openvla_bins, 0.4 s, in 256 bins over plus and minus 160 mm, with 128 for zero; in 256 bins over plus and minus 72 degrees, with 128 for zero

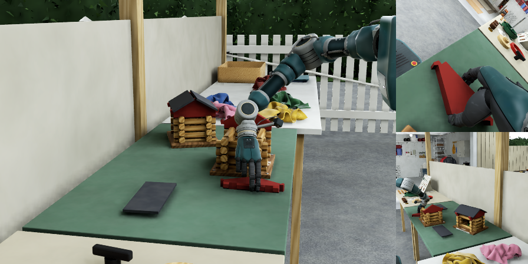R 169 155 1537, 1 97 23, 0 23 -97, 72, tips 15 4 125, 23 94 126, 6 89 125, -10 40 62, -21 40 56. Base. Camera 524, -1 -97 -23

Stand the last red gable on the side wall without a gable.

127 101 121 128 136 130 153 127 129 128 128 128 128 128 128 128 128 128 126 128 128 126 128 128 128
